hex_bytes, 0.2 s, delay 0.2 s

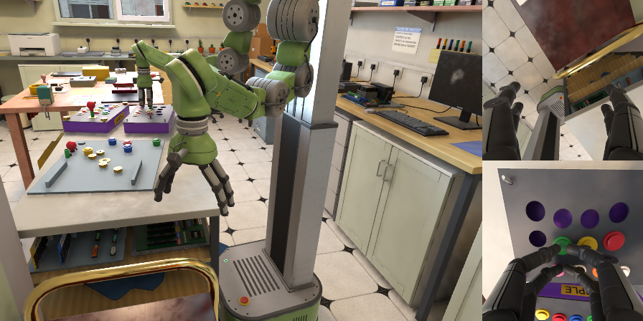R -443 421 1553, -1 100 2, 12 2 -99, 6, tips 19 -10 144, 18 12 144, -18 7 145, -18 -7 144. L -86 356 591, 0 100 0, -95 -1 31, 126, tips 18 74 147, 18 -74 147, -18 -74 147, -18 74 147. Base. Camera 494, 1 41 91, 100 -3 0

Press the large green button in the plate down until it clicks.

7F1818748800800800FFF80080080080080080080080080080080080080080E801800800800000800800800800800800800800800800800800800800800
